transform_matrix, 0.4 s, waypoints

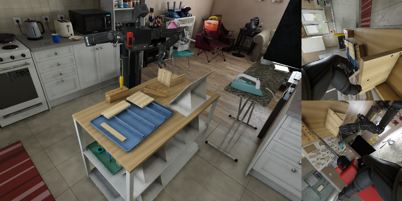R 487 -289 1217, 100 5 -4, -5 99 -10, 32, tips 13 -3 105, 21 44 100, 4 38 100, -12 40 99, -24 48 90. L 522 31 972, 77 14 -63, -16 99 2, 44, tips 13 -11 105, 20 -68 106, 5 -68 105, -9 -34 56, -18 -33 49. Base. Camera 1744 -946 1646, -67 47 -57, 53 84 7
right matrix: -0.038 -0.050 0.998 0.487 -0.104 0.993 0.046 -0.289 -0.994 -0.102 -0.043 1.217; gripper: 0.032; thumb: 0.013 -0.003 0.105; index: 0.021 0.044 0.100; middle: 0.004 0.038 0.100; ring: -0.012 0.040 0.099; little: -0.024 0.048 0.090
left matrix: -0.622 -0.162 0.766 0.522 -0.089 0.987 0.137 0.031 -0.778 0.017 -0.628 0.972; gripper: 0.044; thumb: 0.013 -0.011 0.105; index: 0.020 -0.068 0.106; middle: 0.005 -0.068 0.105; ring: -0.009 -0.034 0.056; little: -0.018 -0.033 0.049
base: 0.000 0.000 0.000

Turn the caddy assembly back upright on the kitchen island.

right matrix: -0.042 -0.050 0.998 0.488 -0.105 0.993 0.046 -0.288 -0.994 -0.103 -0.047 1.216; gripper: 0.017; thumb: 0.010 0.023 0.108; index: 0.016 0.032 0.093; middle: 0.005 0.031 0.095; ring: -0.009 0.032 0.093; little: -0.020 0.042 0.087
left matrix: -0.624 -0.162 0.764 0.520 -0.088 0.987 0.137 0.029 -0.776 0.018 -0.630 0.974; thumb: 0.013 -0.011 0.104; index: 0.020 -0.068 0.105; ring: -0.009 -0.034 0.055; little: -0.017 -0.033 0.049
base: 0.000 -0.001 -0.001
